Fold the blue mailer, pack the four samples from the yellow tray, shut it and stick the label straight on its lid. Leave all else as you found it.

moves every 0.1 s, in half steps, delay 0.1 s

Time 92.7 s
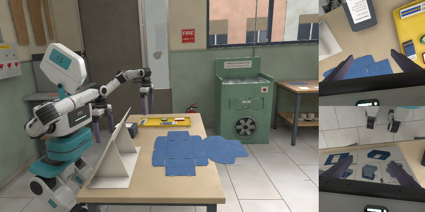C516 R419626543500600500531500595128e380569480 L475616622500600500531500595128e426562677

hold
R500496500 L500496500
R500488500e500488500 L500488500e500488500
R500478500e500476500 L500476500e500476500
R500466500e500466500 L500466500e500466500
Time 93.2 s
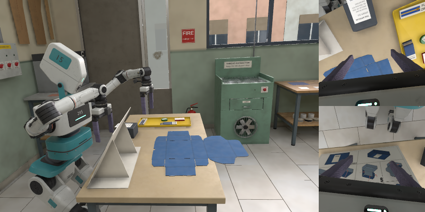C516 R419624543500600500531500595128e380568480 L475614622500600500531500595128e426561677

R500458500e500460500 L500458500e500460500
R500448500e500454502 L500448500e500454498
R500450500e500454502 L500450500e500454498
R500454500e500456502 L500454500e500456498
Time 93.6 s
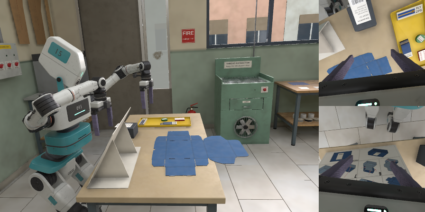C516 R419614543500600500531500595128e380560480 L475603622500600500531500595128e426552677

R500460500e500460500 L500462500e500460500
R500460500e500460500 L500462500e500460500
R500460500e500460500 L500460500e500460500
R500462500e500460500 L500460500e500460500
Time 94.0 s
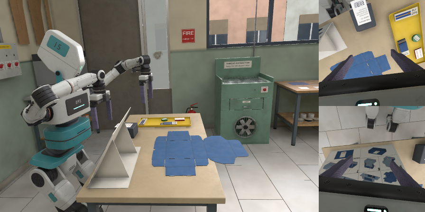C516 R419606543500600500531500595128e380551480 L475596622500600500531500595128e426543677

R500462500e500460500 L500460500e500460500
R500462500e500460500 L500462500e500460500
R500462500e500460500 L500462500e500460500
R500462500e500462500 L500462500e500460500
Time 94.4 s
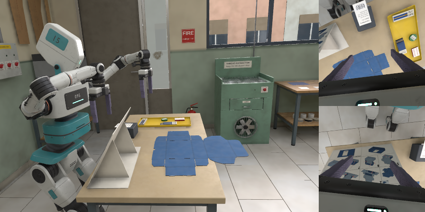C516 R419596543500600500531500595128e380542480 L475586622500600500531500595128e426534677

R500462500e500462500 L500462500e500462500
R500460500e500462500 L500460500e500462500
R500460500e500462500 L500460500e500462500
R500462500e500462500 L500462500e500462500
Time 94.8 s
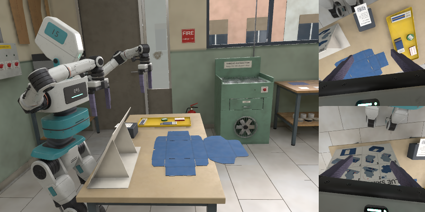C516 R419588543500600500531500595128e380533480 L475577622500600500531500595128e426526677

R500466500e500462500 L500464500e500462502
R500468500e500464498 L500470500e502464502
R500476500e502468498 L500478500e501468504
R500488500 L500488500
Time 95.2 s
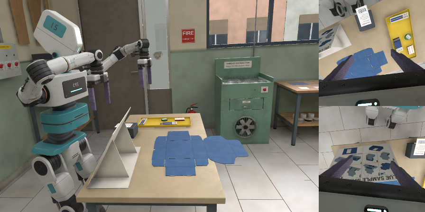C516 R419580543500600500531500595128e380525480 L475570622500600500531500595128e426517677

hold
hold
hold
hold
R500498498500504500462 L498502500500496500462
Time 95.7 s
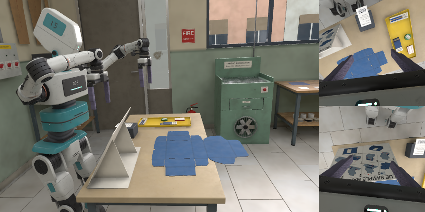C516 R419580543500600500531500595128e380523480 L475569622500600500531500595128e426515677

R498498486500524496500 L494514501498476498500
R495498471501546494500 L490528503495454495500
R493496459503568490500 L483542504493432493500e481506538
R494494449503586488500 L479552506491414493500e479510544
